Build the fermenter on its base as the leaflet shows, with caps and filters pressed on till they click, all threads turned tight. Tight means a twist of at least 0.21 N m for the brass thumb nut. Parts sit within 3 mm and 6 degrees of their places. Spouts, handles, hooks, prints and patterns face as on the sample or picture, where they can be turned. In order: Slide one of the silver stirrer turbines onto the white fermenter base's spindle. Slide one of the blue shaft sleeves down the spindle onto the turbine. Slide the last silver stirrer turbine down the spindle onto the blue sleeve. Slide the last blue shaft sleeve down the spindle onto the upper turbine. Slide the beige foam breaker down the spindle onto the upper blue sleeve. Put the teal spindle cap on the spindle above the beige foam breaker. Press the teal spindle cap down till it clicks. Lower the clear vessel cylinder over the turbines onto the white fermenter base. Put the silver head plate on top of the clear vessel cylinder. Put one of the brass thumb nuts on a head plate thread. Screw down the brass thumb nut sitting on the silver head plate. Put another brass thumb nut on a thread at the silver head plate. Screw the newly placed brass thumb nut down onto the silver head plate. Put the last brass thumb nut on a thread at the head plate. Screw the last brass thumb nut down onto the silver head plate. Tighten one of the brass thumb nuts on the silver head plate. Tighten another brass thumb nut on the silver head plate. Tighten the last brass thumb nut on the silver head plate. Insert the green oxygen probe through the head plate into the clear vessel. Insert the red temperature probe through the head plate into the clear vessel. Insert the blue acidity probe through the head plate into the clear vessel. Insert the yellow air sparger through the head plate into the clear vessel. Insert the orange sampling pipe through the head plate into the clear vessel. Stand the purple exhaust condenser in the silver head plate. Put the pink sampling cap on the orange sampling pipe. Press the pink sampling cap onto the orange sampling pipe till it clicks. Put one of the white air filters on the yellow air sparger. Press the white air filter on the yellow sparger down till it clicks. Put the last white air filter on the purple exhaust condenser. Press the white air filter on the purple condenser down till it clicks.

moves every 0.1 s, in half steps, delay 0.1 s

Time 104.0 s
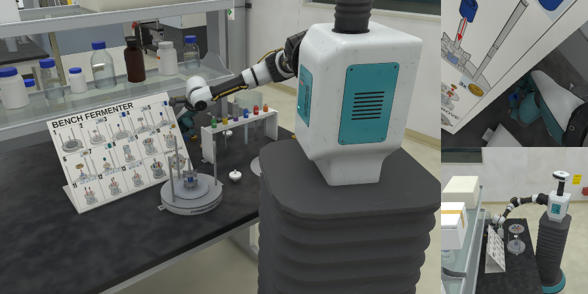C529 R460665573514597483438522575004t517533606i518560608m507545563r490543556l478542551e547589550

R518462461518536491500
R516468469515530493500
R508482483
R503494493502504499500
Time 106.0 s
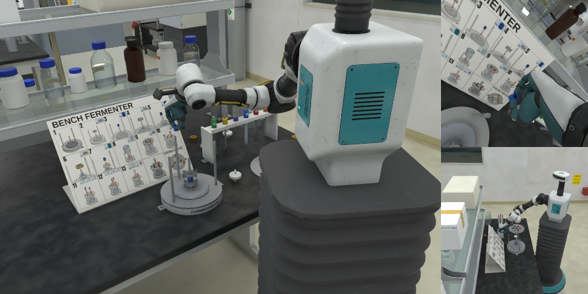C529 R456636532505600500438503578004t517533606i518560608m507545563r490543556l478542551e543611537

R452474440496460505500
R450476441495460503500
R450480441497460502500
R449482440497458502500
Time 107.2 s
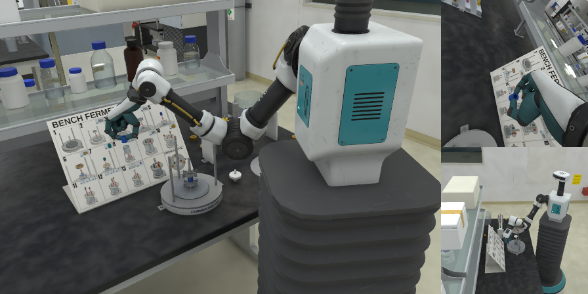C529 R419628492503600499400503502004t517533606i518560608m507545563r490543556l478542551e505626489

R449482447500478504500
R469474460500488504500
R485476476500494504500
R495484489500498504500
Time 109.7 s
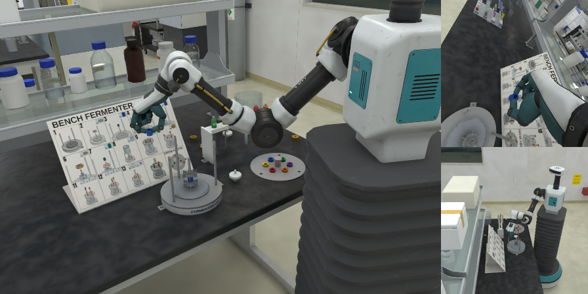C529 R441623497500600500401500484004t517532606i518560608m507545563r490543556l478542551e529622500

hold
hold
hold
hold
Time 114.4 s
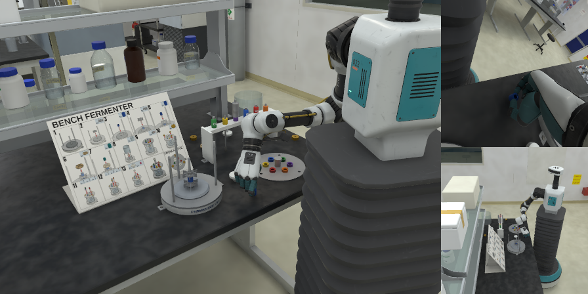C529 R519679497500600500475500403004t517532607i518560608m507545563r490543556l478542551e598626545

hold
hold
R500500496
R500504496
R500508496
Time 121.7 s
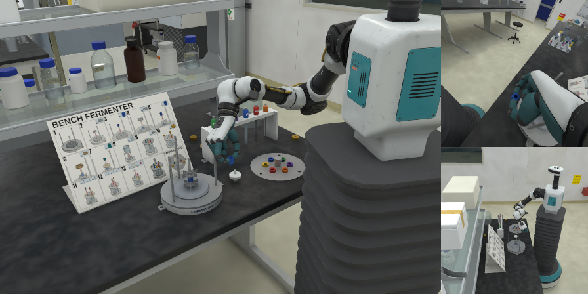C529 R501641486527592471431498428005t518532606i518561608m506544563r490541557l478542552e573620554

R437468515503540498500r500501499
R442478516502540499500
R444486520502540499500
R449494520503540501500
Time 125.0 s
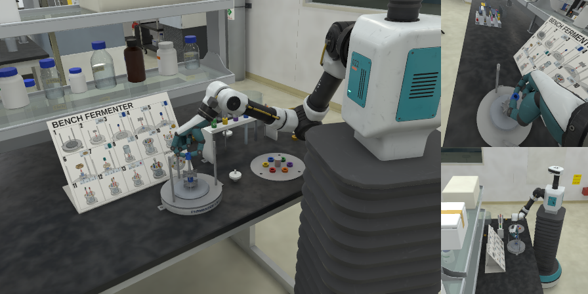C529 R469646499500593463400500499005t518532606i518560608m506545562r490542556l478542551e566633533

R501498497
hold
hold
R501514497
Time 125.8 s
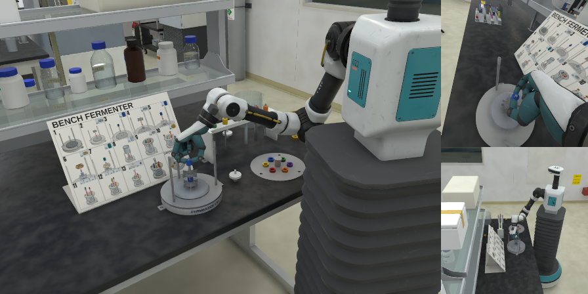C529 R469653499500593463400500499005t518532606i518560608m506545562r490542556l478542551e569635530

R501526497
R501514497
hold
hold
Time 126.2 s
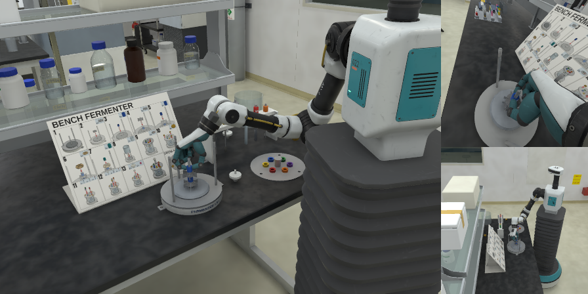C529 R469657499500593463400500499005t518532606i518561608m506545562r490542556l478542551e570635529

R499498498
hold
hold
hold
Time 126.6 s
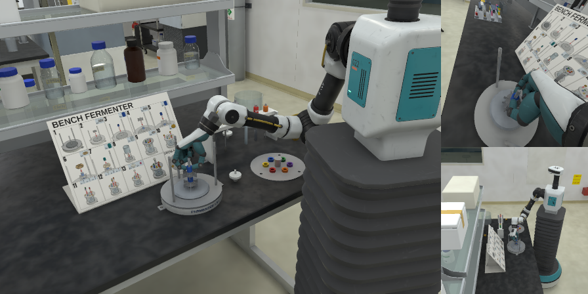C529 R469657499500593463400500499005t518532606i518560608m506545562r490542556l478542551e570635529

Rt501504498i501495497
Rt500501499i500498499
Rt500499500i500501500
Rt500496501i500503500
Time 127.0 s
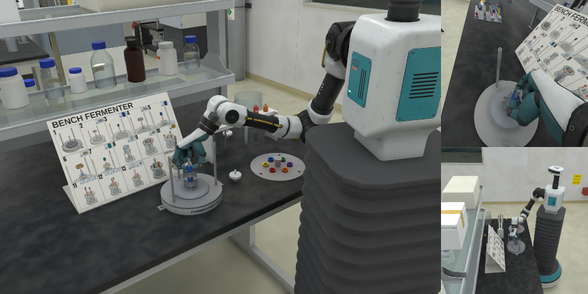C529 R469657499500593463400500499006t518532606i518561608m506545562r490542556l478542551e570635529

Rt499494501i499505500
R501498497t499494501i499506500m500499505r500500503l501498502
Rt499498499m500499506r500499504l500499503
Ri500502499m500501507r500498507l501498505
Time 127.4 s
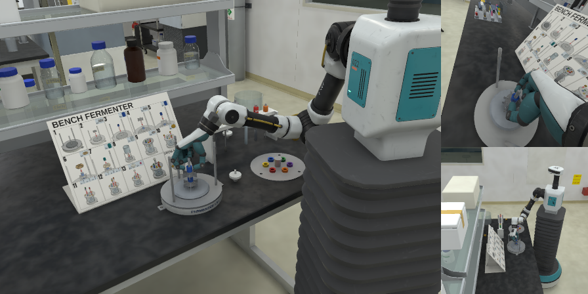C529 R469657499500593463400500499015t517525607i517567608m506544566r490542559l479541553e570635528

R501494497m500500506l500499503
R501480497t500501500m500500505r500499504
R501460497m500499504r500500502l500500502
R500442500r500500502
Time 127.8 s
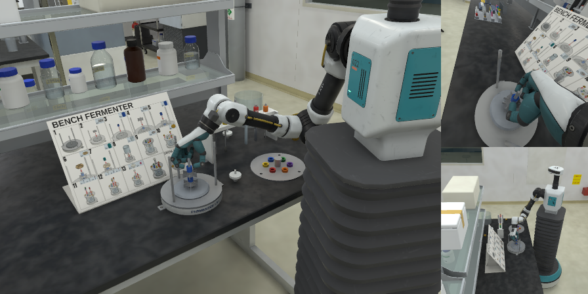C529 R469654499500593463400500499014t517527606i517568607m506544573r490540564l478540556e569635529

R500430500
R501426497r500500501l500500502
R501430497
R501442497
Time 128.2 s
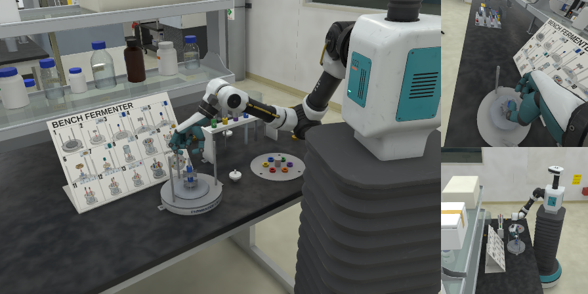C529 R469641499500593463400500499013t517527607i517568607m506543574r490540566l478540559e564632534

R501456497l501499501
R501474497
hold
hold
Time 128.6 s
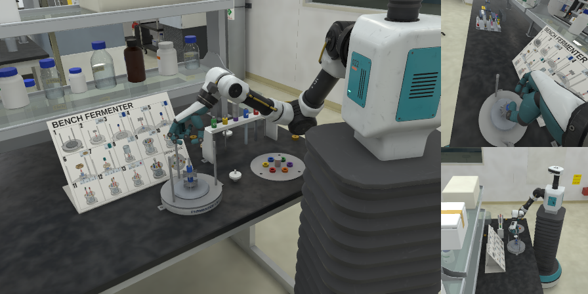C529 R469635499500593463400500499013t517527607i517568607m506543574r490540566l479539560e562630537

hold
Ri500500501
Rt501498504i499503506
Rt501488513i497515515
Rt501474517i497529516
Rt498468512i499532508
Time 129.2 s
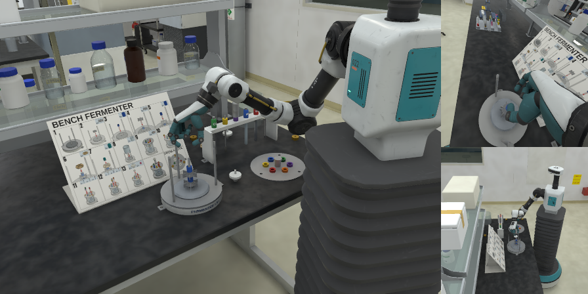C529 R469635499500593463400500499034t518515620i514584623m506543574r490540566l479539560e561630537

Rt499473504
Rt497485499i501509499
hold
hold
hold
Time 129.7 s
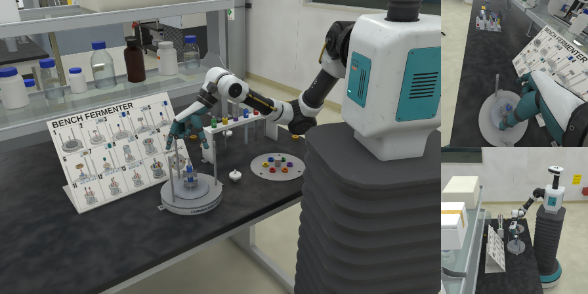C529 R469635499500593463400500499071t515488623i515606624m506543574r490540566l479539560e561630537

hold
R498480504504500500500t500505502i500490502
R495462515510496501500t500511502i500483502
R494456529518492503500t500512501i500484501
R499464540524488504500t500511500i500495500
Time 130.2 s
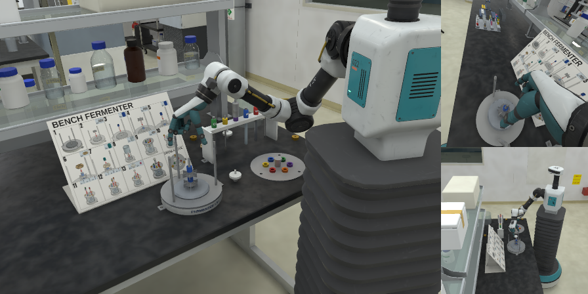C529 R468630503501595469400499497055t515496625i515590626m506543574r490540566l479539560e558627540

R504472549528484504500i500497500
R507476557532482502500
R508482559533480501500t500503498
R508488559534478498500t500499500i500495500l500500499
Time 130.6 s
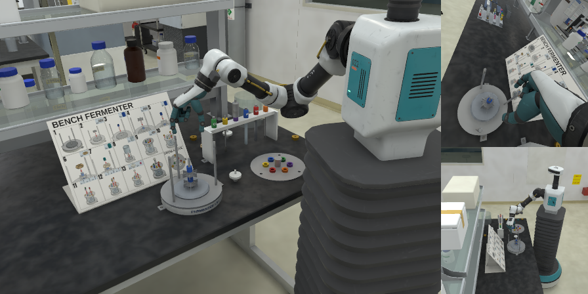C529 R469626513501599486401499486047t515504625i515587626m506543574r490540566l479539560e557620549

R508496559533476496500t500503500i500499500l500501500
R505502558532476495500t500504500i500497500
R505508558529476494500t500503500i500502500
R503512559528474492500
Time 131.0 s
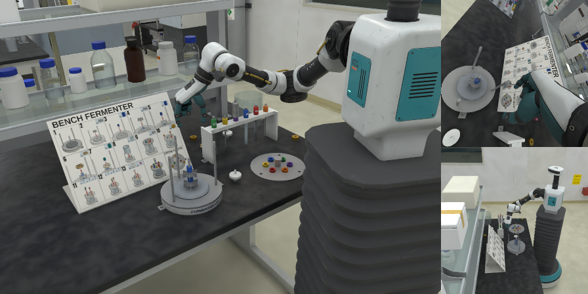C529 R471626528505599511405508469041t515507624i515585626m506543574r490540566l479540560e558608560

R504516561528472492500l500499500
R504520561527472491500
R504522561524470490500
R504522561523470491500
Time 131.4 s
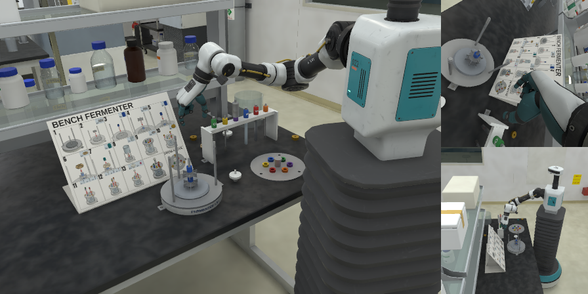C529 R472631541507595530414521454043t515507625i515587626m506543574r490540566l479539560e560601566

R503524563523470491500
R503526563522468489500
R503526566520466490500
R502526569517466490500
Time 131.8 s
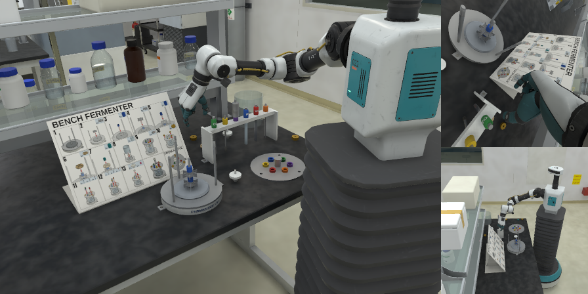C529 R472635554505590543426533441043t515507625i515587626m506543574r490540566l479539560e561597569

R498528574515466491500
R496532578512464493500
R489534579507464500500
R485536579503464505500
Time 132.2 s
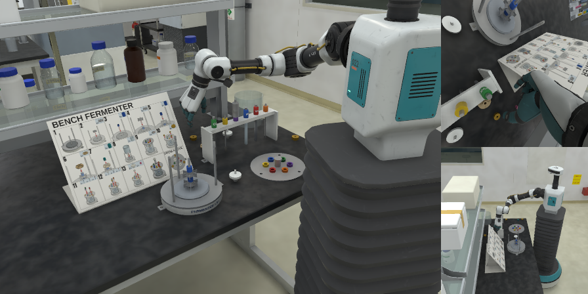C529 R471643571496585552446542427043t515507625i515587626m506543574r490540566l479539560e562591572

R485536572498464508500
R489534563496464509500
R496534551496464512500
R502536538497464514500
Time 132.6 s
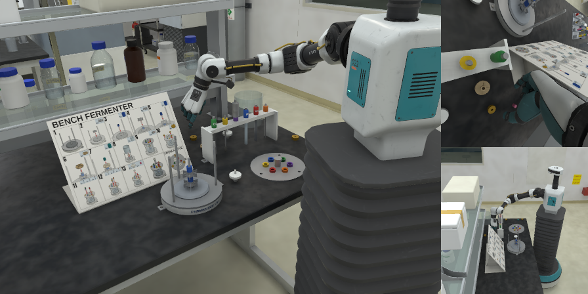C529 R468650585479586547463538415043t515507625i515587626m506543574r490540566l479539560e563590572

R510540529496464516500
R512542521497464518500
R518544510495466519500
R519544500494468520500
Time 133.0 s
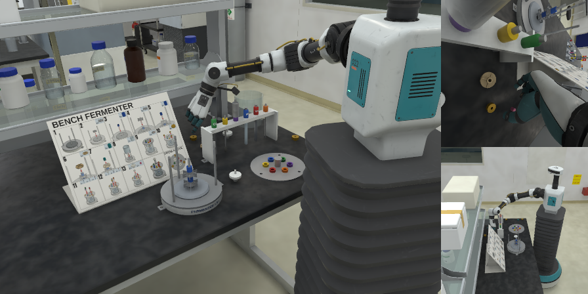C529 R469660589458583537480531407043t515507625i515587626m506543574r490540566l479539560e565588574

R523536495491472520500
R526530493485474518500
R530522491480478517500
R529518487476482515500
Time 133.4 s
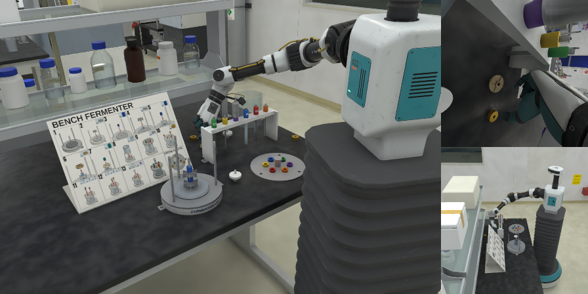C529 R473667588443579520494521402043t515507625i515587626m506543574r490540566l479539560e567588574

R527518486474486511500
R522516486475490508500
R516516488478494506500
R512514488484496505500
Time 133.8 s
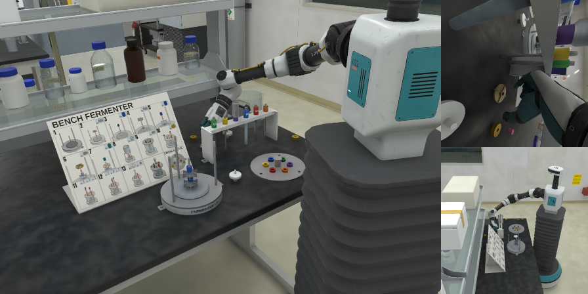C529 R477671586436577503500504400043t515507625i515587626m506543574r490540566l479539560e565593572

R508508490
R503498493496500500500
R502496496
hold
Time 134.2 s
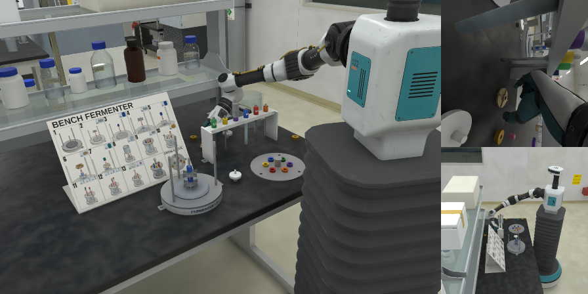C529 R478672585436576499501499400043t515507625i515587626m506543574r490540566l479539560e564595570

hold
R503502498
R506510499503500501500
R506516499
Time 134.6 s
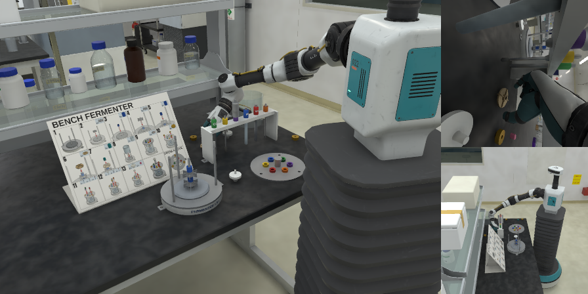C529 R478673585435576499501499400043t515507625i515587626m506543574r490540566l479539560e564596570

R503516498
R501514497
R501514497
R501506497
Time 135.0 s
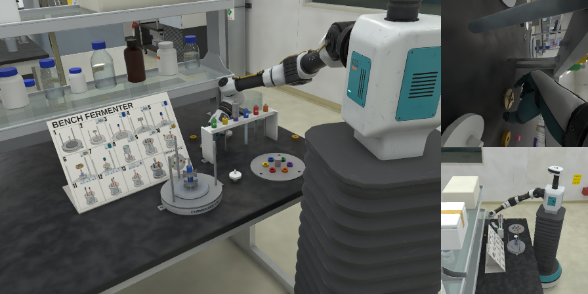C529 R479677585435576499501500400043t515507625i515587626m506543574r490540566l479539560e563599568

hold
hold
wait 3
R502494496
hold
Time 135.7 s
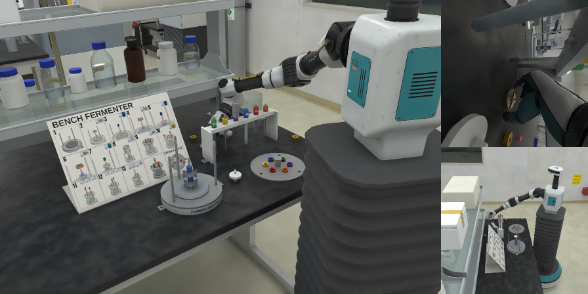C529 R479678585435576500501500400043t515507625i515587626m506543574r490540566l479539560e562600567

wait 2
R501496495
R501500495
R502502496
R502504496
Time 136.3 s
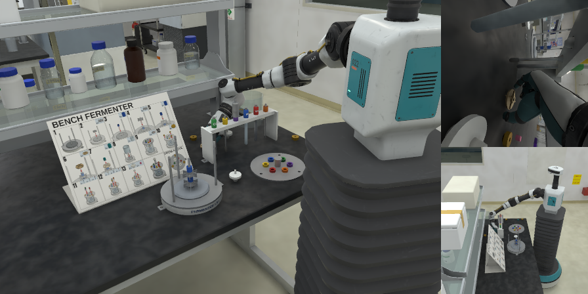C529 R479678585435576500501500400043t515507625i515587626m506543574r490540566l479539560e562600567

R502502496
R502504496
R502496496
hold
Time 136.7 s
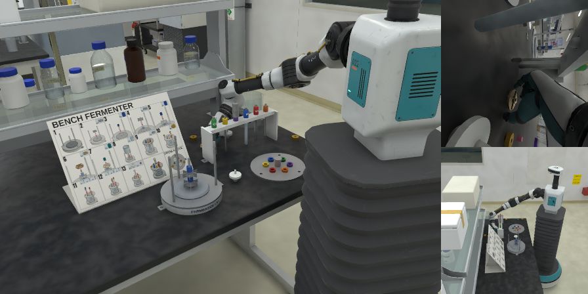C529 R479679585435576500501500400043t514507624i514587626m506543574r490540566l479539560e561601566

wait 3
Rt501499500
R501494497
hold
R501492497t501501500i500499500
Rt500506500i500494500m500500499r500500499l500501499
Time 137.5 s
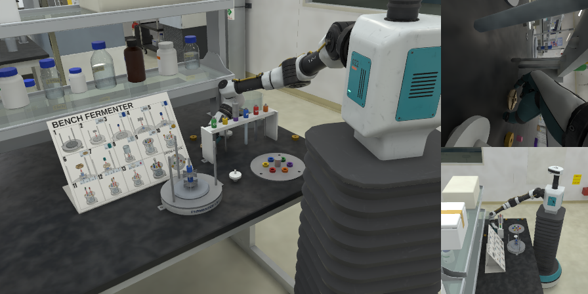C529 R479679585435576500501500400043t515507625i515587626m506543574r490540566l479539560e561600567

Rt500511500i500490500m500500497r500500497l501500497
Rt500499500i500502500m500500501r500500501l501500500
Rm500500501r500500501l500500501
hold
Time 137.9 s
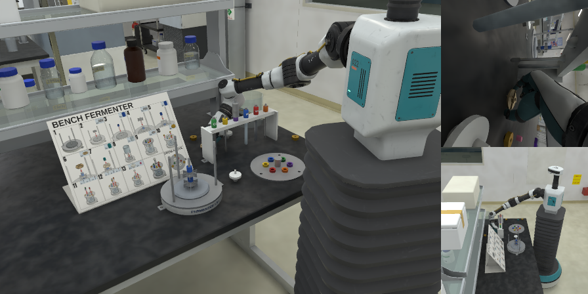C529 R479679585435576500501500400036t515512625i515583626m506543573r490540565l479539559e561600567

Rt500501500i500499500
Rt500504500i500496500
Rt500505500
Rt500504500i500496500
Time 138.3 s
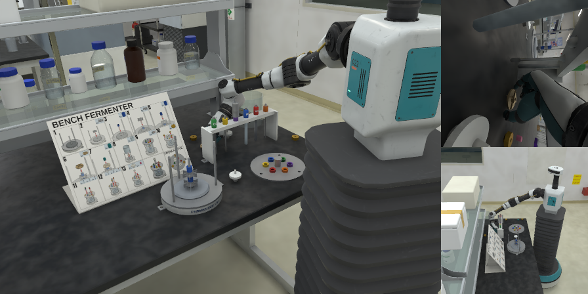C529 R479679585435576500501500400038t515511625i515584626m506543574r490540566l478539560e561600567

Rt500503500i500496500
Rt500503500i500496500
Rt500503500i500495500
Rt500503500i500495500
Rt500504500i500494500
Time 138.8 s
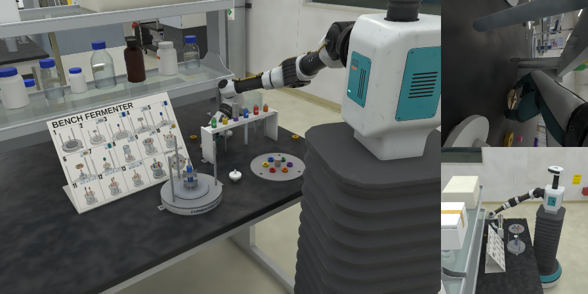C529 R479679585435576500501500400031t515515625i515578626m506543574r490540566l478539560e561600567

Rt500504500i500494500
Rt500503499i500496499
Rt501507499i501492499m500500498r500501498l501500498
R502494496t500510498i501490498m500500497r500500497
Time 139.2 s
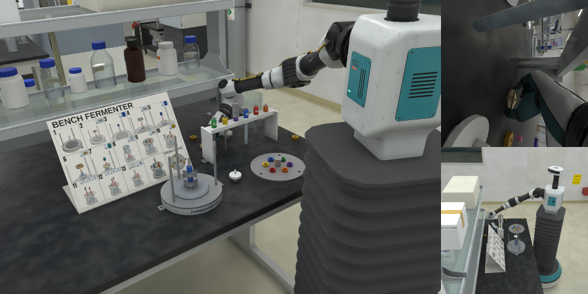C529 R479679585435576500501500400028t515516624i515575626m506543574r490540566l478539560e561600567

R502480496m500500497r500500497l501500497
R501462497t501512498i501489498m500500497r500500497
R488446496502502503500m500500497r500500497l501500497
R471440494505504511500m500500497r500500497
